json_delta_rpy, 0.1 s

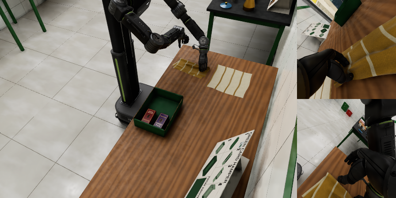R 363 106 951, 0 0 -100, 4 100 0, 44, tips 12 11 105, 17 68 105, 3 68 105, -11 68 102, -23 69 92. L 547 60 813, 13 -1 -99, -22 97 -3, 28, tips 13 -21 104, 18 -61 105, 3 -63 105, -11 -59 102, -23 -60 92. Base. Camera 902 -1317 2075, -35 56 -75, 89 46 -7

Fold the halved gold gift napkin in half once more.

{"right": {"grip": 0.54}, "left": {"position": {"x": 0.2, "y": -3.2, "z": 0.0}, "grip": 0.59, "thumb": {"thumb_x": 0.0, "thumb_y": 9.9, "thumb_z": 1.0}, "index": {"index_x": 0.0, "index_y": -8.9, "index_z": 1.0}, "middle": {"middle_x": 0.0, "middle_y": -7.6, "middle_z": 1.0}, "ring": {"ring_x": 0.0, "ring_y": -9.9, "ring_z": 0.0}, "little": {"little_x": 0.0, "little_y": -8.5, "little_z": -1.0}}}
